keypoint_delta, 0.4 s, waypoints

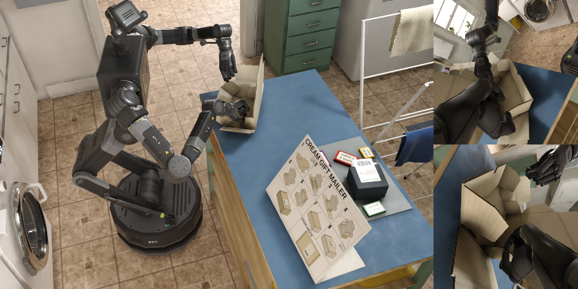R 77 1356 1413, 64 76 -12, 26 -6 96, 0, tips 17 38 105, 20 52 108, 7 45 62, -10 43 56, -22 42 51. L 9 1306 1642, 28 96 -5, 12 2 99, 14, tips 17 -26 105, 18 -67 107, 6 -44 73, -10 -40 65, -21 -39 59. Base. Camera 1412, -3 73 68, 100 4 0

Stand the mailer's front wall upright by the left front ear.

R502506499498501500498501500t503517491i504481484m500499501r500500500l501499501 L503503500500500504499500496t500502501i500498501m500500500r500501500l500500500 B500500500
